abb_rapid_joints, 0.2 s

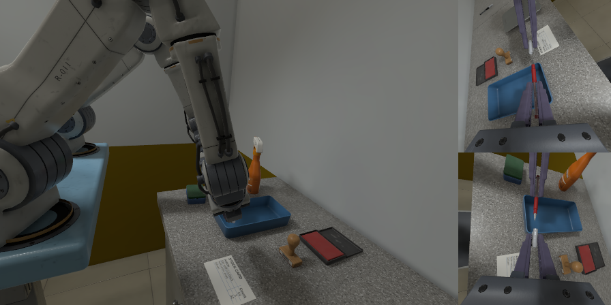R joints 20 29 134 85 38 -2, 661 -161 974, 37 52 -77, 93 -21 30, 12. L joints -11 36 119 80 39 10, 682 -45 978, 12 -66 -74, -92 21 -33, 9. Torso joints 760. Camera 432 -581 1303, 42 85 -31, 91 -41 8
T_ROB_R: MoveAbsJ [19.6,29.2,134.1,84.9,38.3,-1.7], vmax, fine, tool0;
T_ROB_R: g_MoveTo 12.1;
T_ROB_L: MoveAbsJ [-10.6,35.8,118.5,80.3,39.2,10.0], vmax, fine, tool0;
T_ROB_L: g_MoveTo 8.6;
Set_torso [760.4];

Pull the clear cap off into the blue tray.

T_ROB_R: MoveAbsJ [15.3,30.3,130.2,84.1,37.1,9.3], vmax, fine, tool0;
T_ROB_R: g_MoveTo 0.0;
T_ROB_L: MoveAbsJ [-9.4,33.5,123.8,81.9,38.2,12.3], vmax, fine, tool0;
T_ROB_L: g_MoveTo 0.0;
